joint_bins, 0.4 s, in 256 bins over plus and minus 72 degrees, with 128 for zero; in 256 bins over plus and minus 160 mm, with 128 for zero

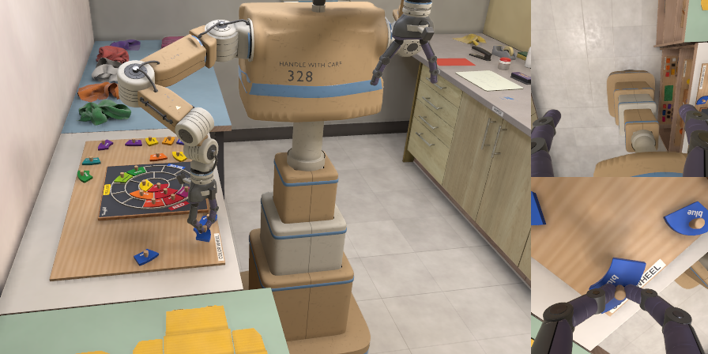R joints 72 59 -96 109 -72 -17 8, 310 -366 78, 0 0 -100, -65 76 0, 6, tips 0 -11 145, 0 12 146. L joints 157 -8 -145 76 -37 78 -91, 395 109 508, 0 0 -100, 0 -100 0, 126, tips 0 75 146, 0 -74 147. Torso joints 556. Base. Camera 1491 -442 897, -85 18 -49, 19 98 3

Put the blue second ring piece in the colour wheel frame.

120 159 125 156 135 119 100 0 128 129 127 128 128 128 128 128 128 128 128 128 128 255 128 128 128 128 128 128 128 128 128 128
